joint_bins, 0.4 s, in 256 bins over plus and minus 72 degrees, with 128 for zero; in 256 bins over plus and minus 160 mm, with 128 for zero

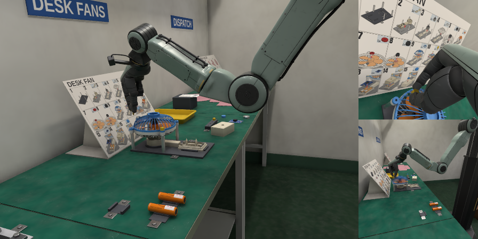R joints -1 26 98 -26 -93 35, 706 -72 961, 3 -3 -100, 73 -68 4, 0, tips 19 43 148, 22 68 150, 8 54 76, -14 52 68. Torso joints 664. Base. Camera 180 750 1156, 38 -89 -25, -92 -38 -6

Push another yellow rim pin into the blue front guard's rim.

125 127 120 125 134 136 0 128 127 129 128 129 128 128 128 128 128 128 128 128 128 128 128
